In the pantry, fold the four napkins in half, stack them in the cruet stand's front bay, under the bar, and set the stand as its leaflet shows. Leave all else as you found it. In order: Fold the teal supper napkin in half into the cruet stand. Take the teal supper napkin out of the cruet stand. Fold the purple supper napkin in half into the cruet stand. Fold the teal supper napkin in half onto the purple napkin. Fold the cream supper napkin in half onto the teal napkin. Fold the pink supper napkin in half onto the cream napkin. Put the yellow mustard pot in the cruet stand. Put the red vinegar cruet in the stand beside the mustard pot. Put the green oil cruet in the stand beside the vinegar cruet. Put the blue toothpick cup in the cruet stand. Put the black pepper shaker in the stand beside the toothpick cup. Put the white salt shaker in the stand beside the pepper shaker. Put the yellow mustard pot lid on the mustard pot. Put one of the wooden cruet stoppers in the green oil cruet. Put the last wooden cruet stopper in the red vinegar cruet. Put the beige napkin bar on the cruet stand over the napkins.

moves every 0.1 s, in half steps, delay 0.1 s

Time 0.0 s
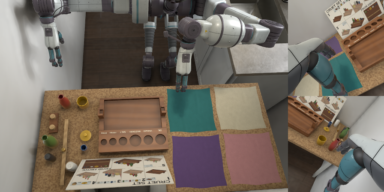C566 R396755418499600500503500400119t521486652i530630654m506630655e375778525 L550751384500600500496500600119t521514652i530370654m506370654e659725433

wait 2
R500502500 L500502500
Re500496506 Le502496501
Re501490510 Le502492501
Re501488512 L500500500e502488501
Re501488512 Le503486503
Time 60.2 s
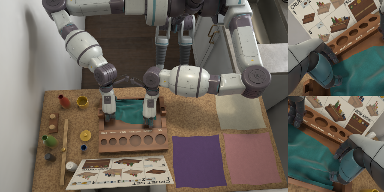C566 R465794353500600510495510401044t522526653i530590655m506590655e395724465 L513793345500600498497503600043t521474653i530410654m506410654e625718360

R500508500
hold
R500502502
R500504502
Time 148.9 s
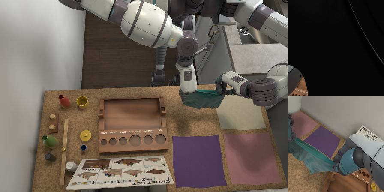C566 R553737358499599511509511401000t522548654i530564655m506560654e443649413 L600738359499600500546500411000t522449652i530431654m506434653e699705391

R499502504 L500504506501536498500
R499502504 L500504506501536498500e477496481
R500504506502502500500 L500502506500536498500
R500502506 L500500508500536498500
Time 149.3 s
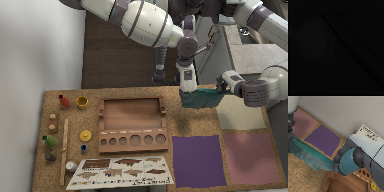C566 R553737359499599513508513401000t522548654i530564655m506560654e444648413 L600738360499600500522500402000t522449651i530431654m506434653e694705387

R498504507 L500504508500534498500
R499502504 L500502508500536498500e481482488
R499504504502500501500e498506499 L502502508500536498500e482464494
R500502506 L500500508500536498500e482458494
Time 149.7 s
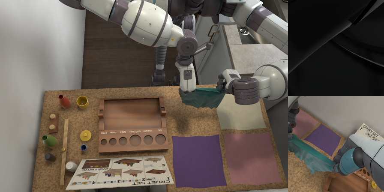C566 R553738360499599513508514401000t522548654i530564655m506560654e444648413 L600738362499600500496500400000t522449651i530431654m506435653e690702384

R498504507 L500504508501536498500e483462496
R500500506500502500500 L500500506500534498500e483458498
R500504506502502500500 L501502506500530498500e490462502
R501500504 L501500506500524500500e489456505
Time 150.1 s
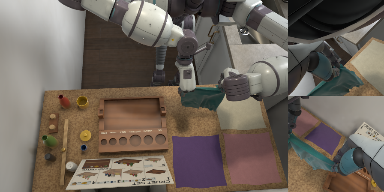C566 R553739362499599514507514401000t522548654i530564655m506560654e444649413 L600739363500600500472500404000t521449651i530431654m506435653e686695383

L501502504500516500500
R499502502 L500502502500510498500e494482501
L500500500500506498500
L500498500500502500500
